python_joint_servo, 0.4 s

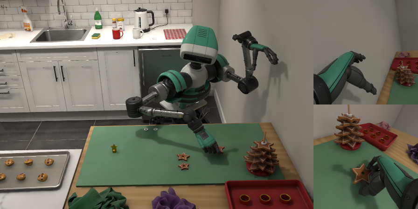R joints 78 88 -58 111 79 -54 55, 556 -359 40, 15 40 -91, 94 -35 0, 25, tips 17 19 107, 16 74 108, 6 44 65, -10 40 58, -21 40 53. L joints 95 -8 -16 102 10 -108 38, 546 3 391, 51 -38 -77, -84 -6 -53, 96, tips 15 12 123, 21 -106 124, 4 -106 125, -12 -107 122, -28 -104 102. Torso joints 167. Base. Camera 1427 -1484 1093, -66 57 -49, 66 75 -3
right.servo_j([1.356, 1.533, -1.019, 1.940, 1.383, -0.946, 0.968])
right.gripper.move(0.025)
right.move_thumb(0.017, 0.019, 0.107)
right.move_index(0.016, 0.074, 0.108)
right.move_middle(0.006, 0.044, 0.065)
right.move_ring(-0.010, 0.040, 0.058)
right.move_little(-0.021, 0.040, 0.053)
left.servo_j([1.651, -0.148, -0.281, 1.772, 0.173, -1.885, 0.655])
left.gripper.move(0.096)
left.move_thumb(0.015, 0.012, 0.123)
left.move_index(0.021, -0.106, 0.124)
left.move_middle(0.004, -0.106, 0.125)
left.move_ring(-0.012, -0.107, 0.122)
left.move_little(-0.028, -0.104, 0.102)
torso.move(0.167)
base.move(0.000, 0.000, 0.000)

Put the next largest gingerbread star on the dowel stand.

right.servo_j([1.568, 1.196, -0.937, 1.780, 1.092, -1.401, 1.321])
right.gripper.move(0.011)
right.move_thumb(0.017, 0.028, 0.105)
right.move_index(0.018, 0.065, 0.104)
right.move_middle(0.006, 0.045, 0.063)
right.move_ring(-0.010, 0.041, 0.057)
right.move_little(-0.021, 0.041, 0.052)
left.servo_j([1.650, -0.147, -0.280, 1.773, 0.173, -1.885, 0.655])
